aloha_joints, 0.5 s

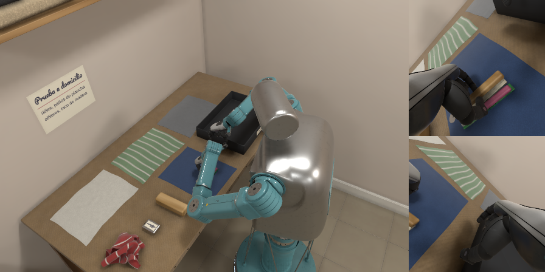R joints 75 62 -82 140 35 -90 89, 423 -235 893, 0 0 -100, 98 -21 0, 48, tips 15 4 123, 15 90 124, 6 44 74. L joints 59 4 -72 101 28 -100 66, 420 -57 828, -22 5 -97, -95 20 23, 6, tips 18 -31 107, 18 -60 108, 7 -45 65. Torso joints 264. Base. Camera -10 852 2006, 31 -67 -68, -92 -38 -6
[1.026, 0.071, -1.255, 1.762, 0.484, -1.737, 1.152, 0.06, 0.018, -0.031, 0.107, 0.018, -0.060, 0.108, 0.007, -0.045, 0.065, 1.309, 1.085, -1.434, 2.451, 0.618, -1.563, 1.562, 0.50, 0.015, 0.004, 0.123, 0.015, 0.090, 0.124, 0.006, 0.044, 0.074, 0.264, 0.000, 0.000, 0.000]

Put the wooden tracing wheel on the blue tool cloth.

[1.005, 0.078, -1.270, 1.746, 0.462, -1.704, 1.152, 0.02, 0.018, -0.033, 0.105, 0.019, -0.056, 0.106, 0.007, -0.045, 0.065, 1.309, 1.086, -1.434, 2.451, 0.618, -1.563, 1.562, 0.50, 0.015, 0.005, 0.123, 0.015, 0.090, 0.124, 0.006, 0.044, 0.074, 0.264, 0.000, 0.000, 0.000]
